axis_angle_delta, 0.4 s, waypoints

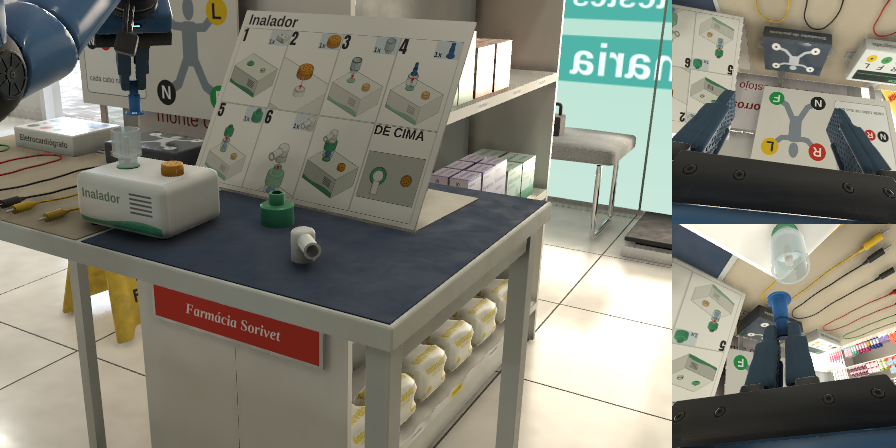R 525 -104 194, 44 36 -82, -64 77 0, 10. L 601 54 295, 55 -17 -82, 30 96 0, 94. Camera -388 -746 349, 89 34 -32, 35 -94 0

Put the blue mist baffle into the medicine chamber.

right position: -2.7 0.0 -0.8; rotation: 0.00 -0.06 -1.00 3.8; gripper: 0.0
left position: 0.0 0.0 0.0
